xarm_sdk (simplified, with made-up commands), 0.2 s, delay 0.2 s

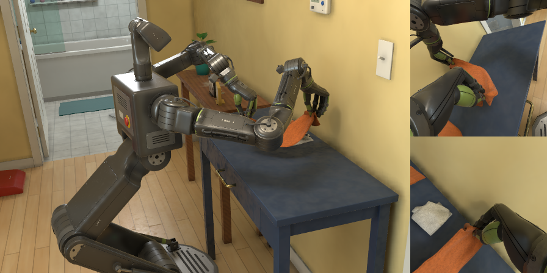R 582 -268 299, 2 1 -100, 99 10 2, 0, tips 15 39 124, 21 52 126, 5 49 126, -13 47 122, -28 49 109. L 351 -164 299, 1 -2 -100, -65 76 -2, 0, tips 16 -37 125, 22 -50 126, 5 -47 125, -13 -46 122, -28 -49 109. Base. Camera -476 -1584 896, 39 84 -38, 90 -44 -5
right.set_servo_cartesian([581.6, -267.9, 299.0, 178.8, -0.4, 95.9])
right.set_gripper_position(0)
right.move_thumb(15.0, 38.6, 124.2)
right.move_index(21.4, 51.6, 126.0)
right.move_middle(4.7, 49.3, 125.5)
right.move_ring(-12.9, 47.1, 122.0)
right.move_little(-27.8, 48.5, 109.3)
left.set_servo_cartesian([351.5, -164.0, 298.6, -178.9, -0.2, -139.4])
left.set_gripper_position(0)
left.move_thumb(15.5, -36.5, 125.4)
left.move_index(21.9, -50.3, 125.7)
left.move_middle(4.8, -47.2, 124.8)
left.move_ring(-12.9, -46.5, 121.7)
left.move_little(-27.8, -48.9, 108.7)
base.move(0.0, 0.0, 0.0)

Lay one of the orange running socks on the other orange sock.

right.set_servo_cartesian([578.3, -168.3, 298.0, 178.9, -0.3, 94.6])
right.move_thumb(21.3, 82.2, 97.6)
right.move_index(18.1, 23.6, 110.8)
right.move_middle(5.0, 35.9, 117.7)
right.move_ring(-12.9, 47.0, 122.0)
right.move_little(-27.8, 49.2, 109.3)
left.set_servo_cartesian([350.0, -61.1, 296.0, -178.7, -0.5, -140.7])
left.move_thumb(21.9, -84.6, 96.2)
left.move_index(17.1, -22.5, 110.4)
left.move_middle(5.0, -35.5, 118.2)
left.move_ring(-12.8, -47.2, 121.7)
left.move_little(-27.8, -49.3, 109.2)
base.move(0.0, -0.1, 0.0)
